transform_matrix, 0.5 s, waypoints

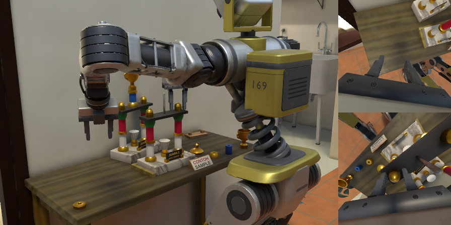R 388 -49 218, 0 0 -100, 46 89 0, 39. L 318 341 205, 37 -20 -91, -48 -88 0, 54. Base. Camera -617 893 532, 72 -65 -24, -67 -74 -1
right matrix: -0.889 0.459 -0.005 0.388 0.459 0.889 0.000 -0.049 0.004 -0.002 -1.000 0.218; gripper: 0.039
left matrix: 0.795 -0.479 0.372 0.318 -0.434 -0.878 -0.202 0.341 0.424 -0.001 -0.906 0.205; gripper: 0.054
base: 0.000 0.000 0.000

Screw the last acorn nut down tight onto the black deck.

right matrix: -0.810 -0.586 0.005 0.388 -0.586 0.810 -0.001 -0.049 -0.003 -0.004 -1.000 0.218
left matrix: 0.795 -0.479 0.372 0.318 -0.434 -0.878 -0.202 0.341 0.424 -0.001 -0.906 0.206
